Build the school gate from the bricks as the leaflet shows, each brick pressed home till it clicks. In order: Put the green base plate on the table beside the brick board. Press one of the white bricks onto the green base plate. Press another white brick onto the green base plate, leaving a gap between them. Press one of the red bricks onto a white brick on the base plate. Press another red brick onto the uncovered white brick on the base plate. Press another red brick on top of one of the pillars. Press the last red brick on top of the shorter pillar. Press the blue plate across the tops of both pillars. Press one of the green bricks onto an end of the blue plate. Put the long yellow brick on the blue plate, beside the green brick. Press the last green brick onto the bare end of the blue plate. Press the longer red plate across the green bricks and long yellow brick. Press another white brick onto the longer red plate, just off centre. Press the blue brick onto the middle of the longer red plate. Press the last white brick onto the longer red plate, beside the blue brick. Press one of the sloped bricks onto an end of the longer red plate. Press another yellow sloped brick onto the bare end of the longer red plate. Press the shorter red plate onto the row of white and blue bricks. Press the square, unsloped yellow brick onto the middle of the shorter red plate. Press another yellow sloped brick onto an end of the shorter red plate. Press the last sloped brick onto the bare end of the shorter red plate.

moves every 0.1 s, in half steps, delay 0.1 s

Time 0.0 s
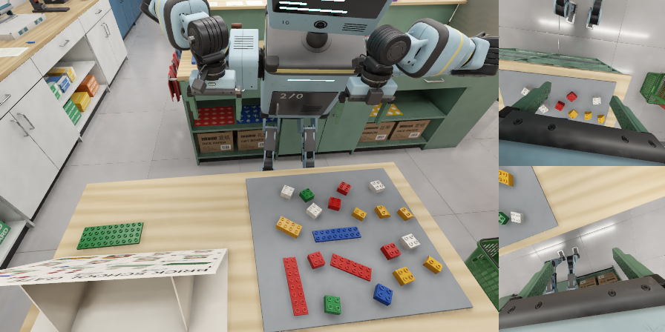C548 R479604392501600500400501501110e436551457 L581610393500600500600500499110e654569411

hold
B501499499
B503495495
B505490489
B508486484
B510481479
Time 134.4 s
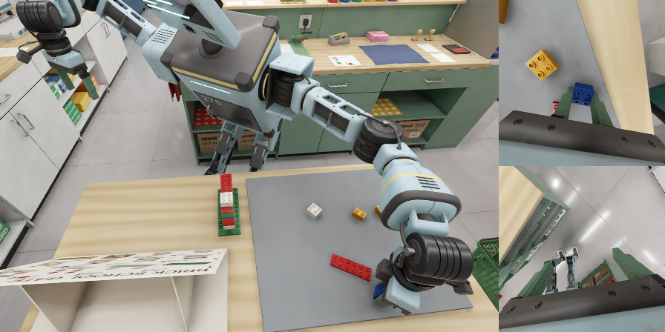C548 R368604425501600500412501548110e361550502 L579654289500600500450500414031e583603366

L500498500
L500484500
L498466501e500482500
L493438505500504500500
L483418511500510500500
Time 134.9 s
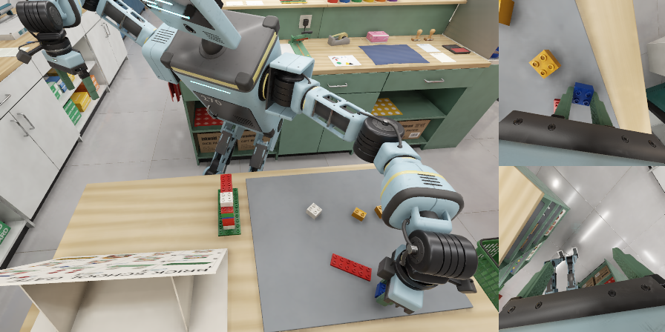C548 R368604424501600500412500548110e361550502 L578649289500600500449500414031e583599366

L456428531500516500500
L431450548500522500500
L417468557502526499500
L410478560502526499500
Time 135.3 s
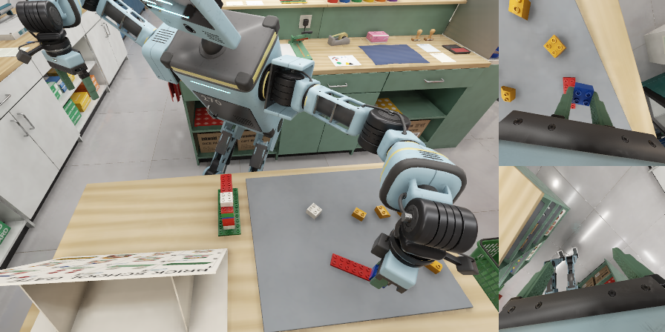C548 R368604425501600500412501548110e361550502 L567635296500600499438500421031e587597370

L408482561502524499500
L408482561503524501500
L408480561501526502500e495488498
L408480561501526502500
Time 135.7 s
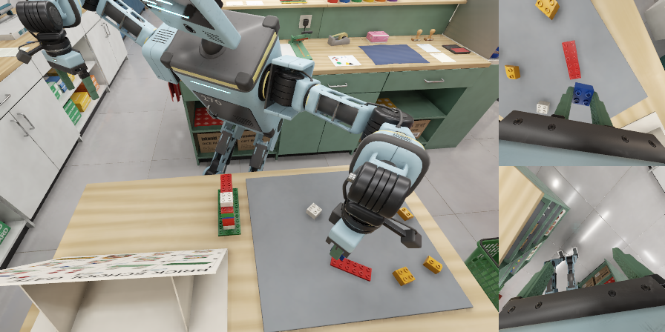C548 R368604425501600500412500548110e361551502 L547631309501600500424500435031e588596371

L408480561503526501500
L408482561502526499500
L407482559502526499500
L407482559502526499500
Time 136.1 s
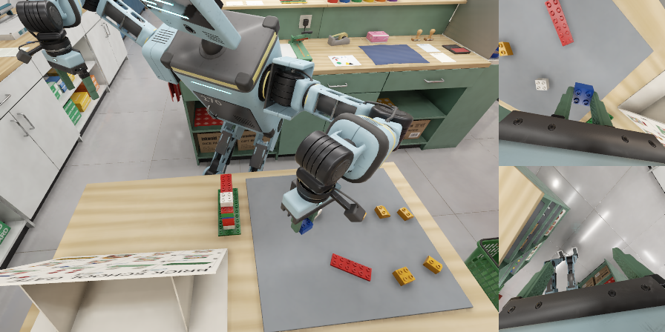C548 R368604424501600500412500548110e361551502 L527627322501600499413500450031e583594367

L408482561501526502500e458478476
L408484561501526502500e454472478
L408488561500524500500e446478474
L408494561502524499500e439482473
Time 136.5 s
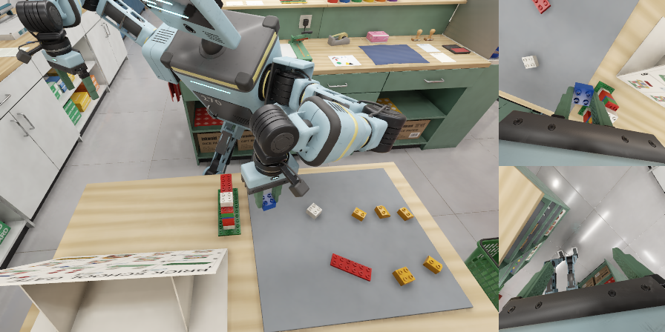C548 R368605425501600500412500548110e361551502 L507623335500600500405500468031e573589362

L415502556502526499500
L423508551501526502500
L443510536501520502500
L466508522500514500500
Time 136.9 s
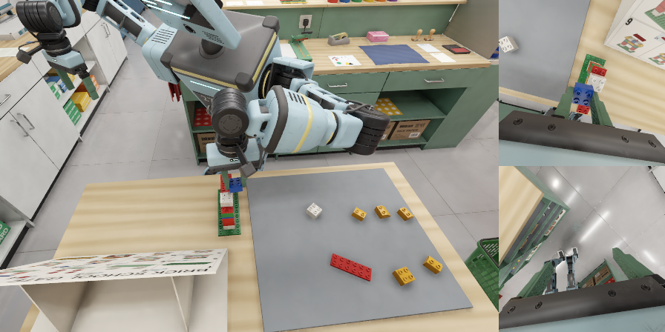C548 R368604425501600500412500548110e361551502 L489623346501600500401501486031e561587357

L485504510
hold
L500500500501500502500
hold
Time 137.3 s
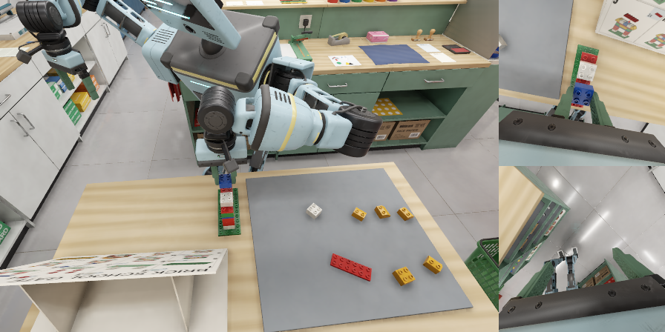C548 R368604425501600500412500548110e361551502 L486624348501600500400501491031e560587356

L499502498
L499512498
L499524498
L501526497
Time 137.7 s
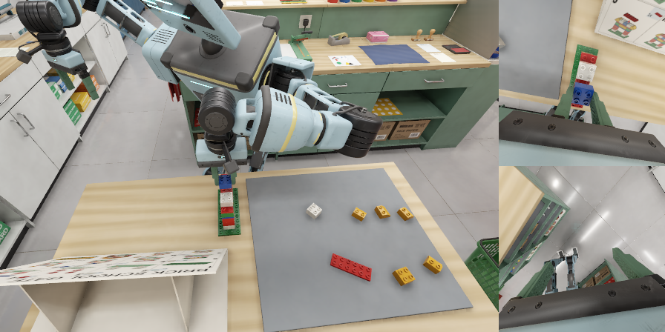C548 R368604425501600500412501548110e361551502 L486626348500600500400500491031e560588356

L501522497
L501514497
L501510497
hold
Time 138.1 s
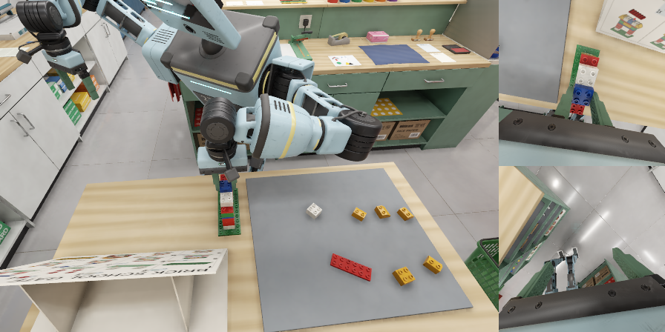C548 R368604425501600500412501548110e361551502 L486630347500600500400500491031e561590356

L500504500
L500504500
L500508500
L500510500
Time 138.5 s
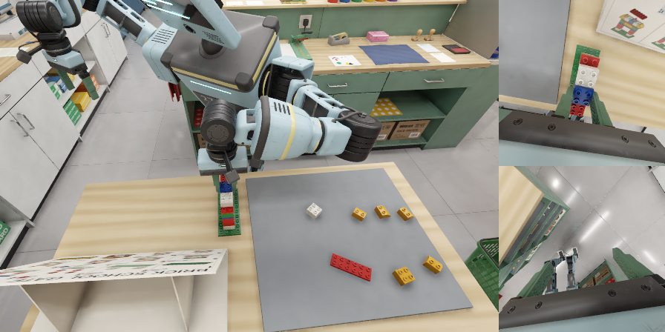C548 R368604425501600500412501548110e361551502 L486631347500600500400500491031e561591356

L500514500
L500518500
L500520500
L500518500
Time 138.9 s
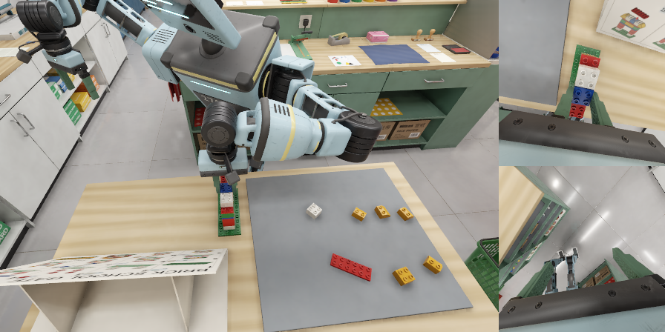C548 R368604425501600500412501548110e361551502 L486632347500600500400500491031e561591356

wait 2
L500510500
L500502500501500497510
L500500500
L500500500500500500500
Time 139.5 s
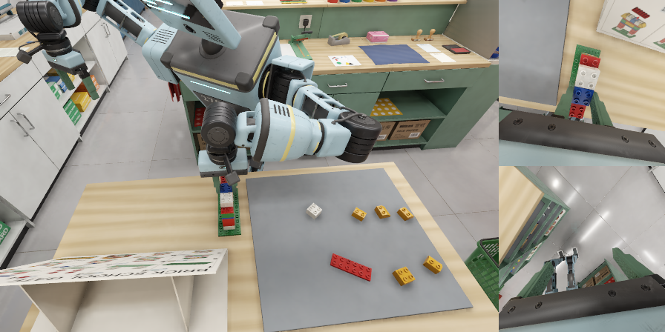C548 R368605424501600500412501548110e361551502 L486633347501600500400501491041e561591356

hold
L500496500
L498484501
L503468501
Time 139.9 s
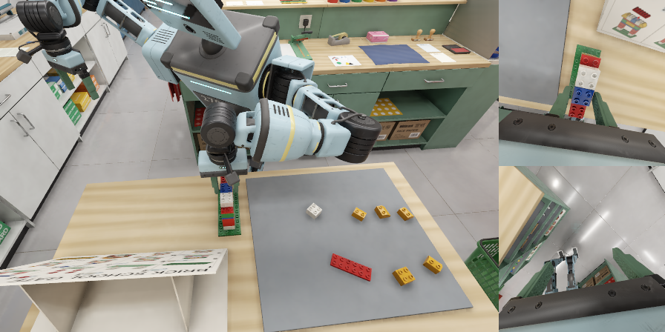C548 R368604425501600500412501548110e361551502 L486632347501600500400501491041e561591356

L523452499500494500500e517478510
L546446496500488500500e535476518
L576472497500480500500
L599506494500474500500
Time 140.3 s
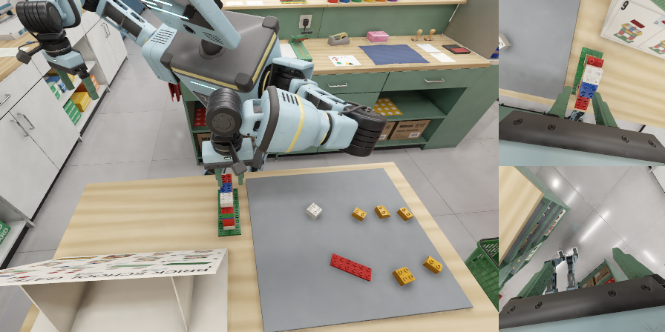C548 R368604425501600500412501548110e361551502 L493622347500600500401500485041e569588360

L607530493500472500500
L604540495500472500500
L599546494500472500500
L599548494500470500500
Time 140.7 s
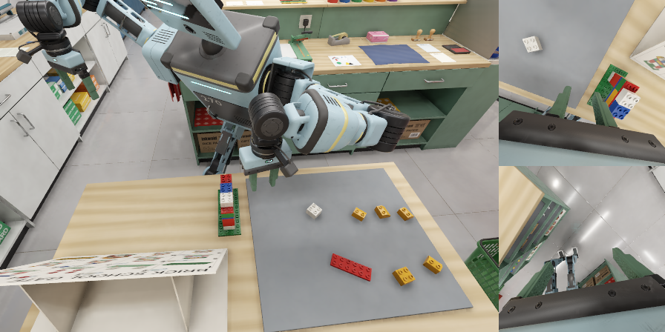C548 R368604425501600500412501548110e361551502 L516629346500600500407500464041e588596371

L599550494500470500500
L599550494500470500500
L593546495502470499500
L582542495502472499500
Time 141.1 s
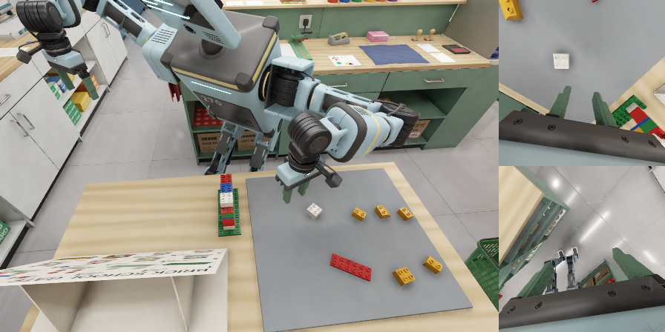C548 R368604425501600500412501548110e361551502 L538640345500600500417500444041e603603386

L561530495500478500500
L538518498500484500500
L517508500499490498500
hold
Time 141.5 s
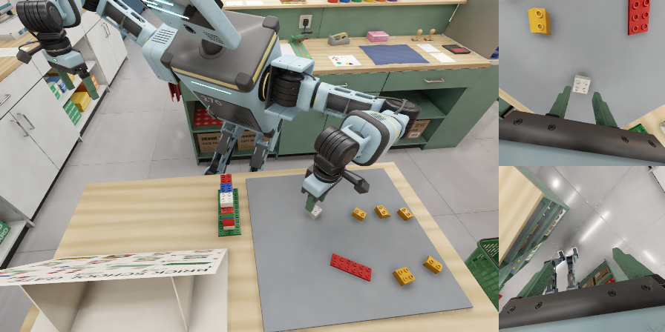C548 R368604425501600500412501548110e361551502 L549645345500600500427500432041e607604393

L500500500
hold
L500502500
L497508499
L496516500
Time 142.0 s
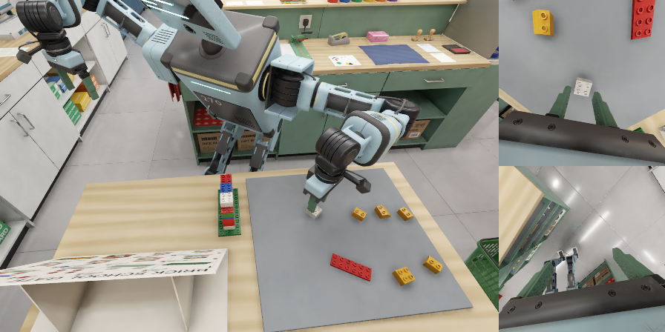C548 R368604425501600500412501548110e361551502 L549646345500600500427500431041e607605393

L497524499
L499528498
L500526500
L500522500
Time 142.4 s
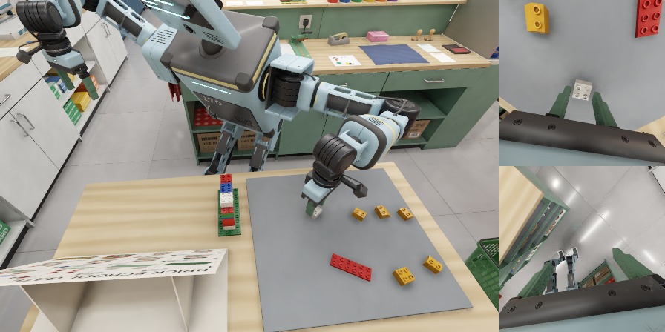C548 R368604425501600500412501548110e361551502 L549651345500600500427500431041e607605393

L500516500
L500510500
hold
hold
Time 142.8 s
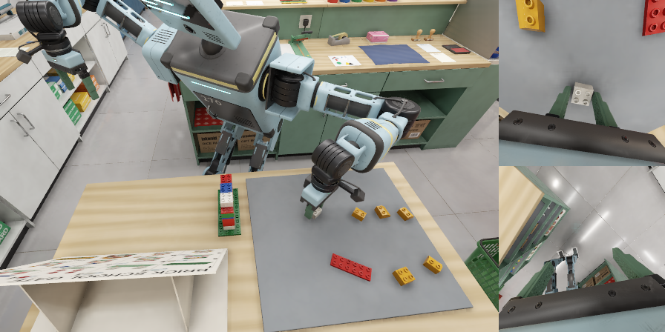C548 R368604425501600500412501548110e361551502 L549654345500600500427500431041e608605394

L500500500500500500460
hold
hold
hold
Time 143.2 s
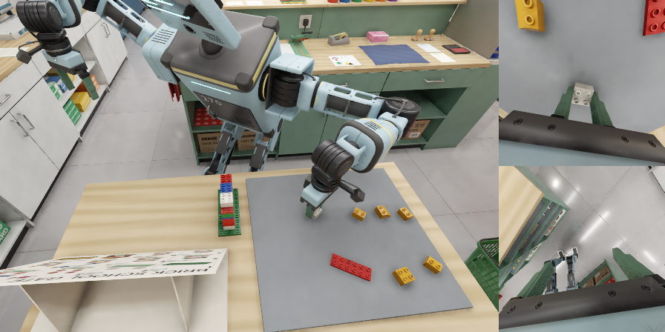C548 R368604425501600500412501548110e361551502 L549654345500600500427500431031e608605394

L500498500
L500486500
L500468500
L496442502500504500500
L488422503500510500500
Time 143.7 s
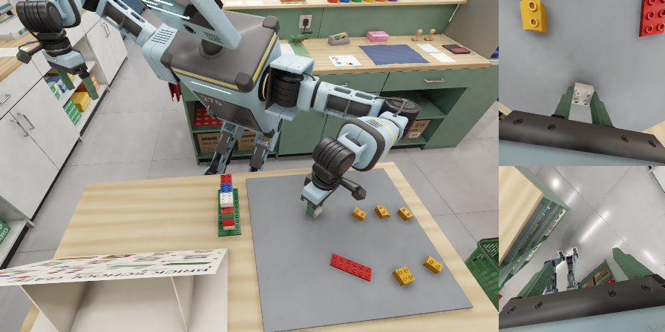C548 R368604425501600500412501548110e361551502 L549649345500600500427500432031e607604393

L462424507500516500500
L434438514500522500500
Re499500498 L416454517500526500500e454474439
L408464518502526499500
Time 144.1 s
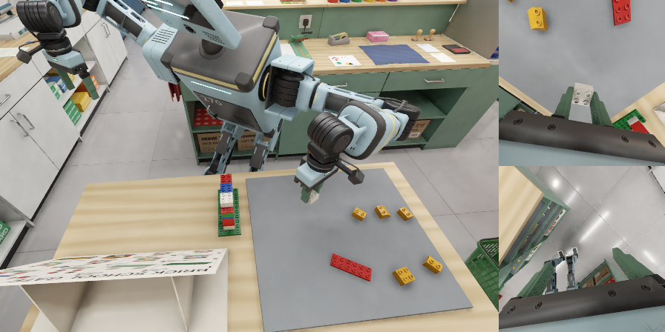C548 R368604425501600500412500548110e361551502 L539634347500600499418500442031e600601383

L406466519500524500500
L406470519500524500500
L406468519500526500500
L406470519500526500500e425466448
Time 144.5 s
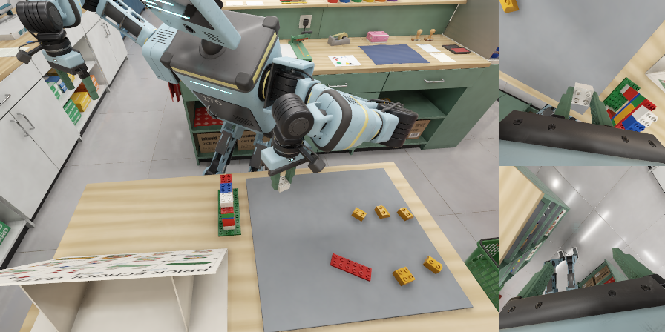C548 R368604425501600500412500548110e361551502 L518627350501600500409500459031e586594369

L404476519501526502500e421466454
L404484518501526502500e419468460
L408498518500524500500
L418506516500524500500
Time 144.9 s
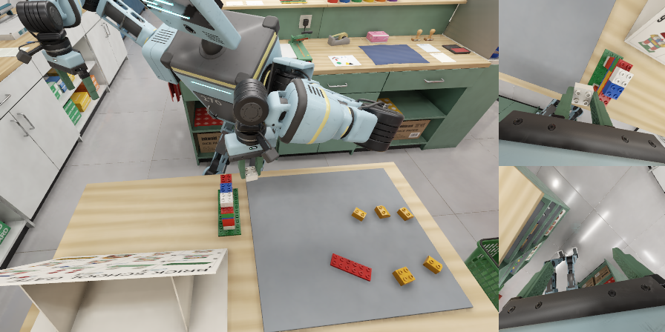C548 R368604425501600500412500548110e361551502 L497622354500600500403500477031e568587360

L440510511501520502500
L464508506501514502500
L484504502
hold
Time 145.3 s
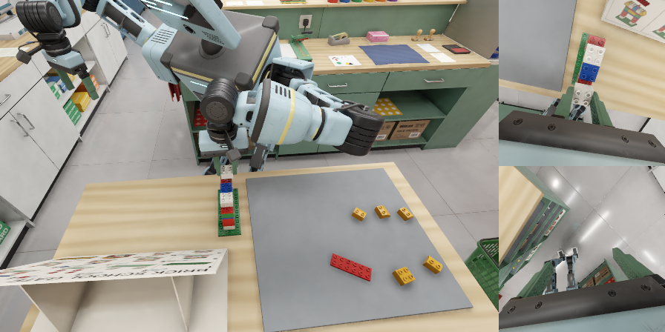C548 R368604425501600500412500548110e361551502 L485624356500600500400500490031e560587356

hold
hold
L500500500500502500500
L500502500
L501512497
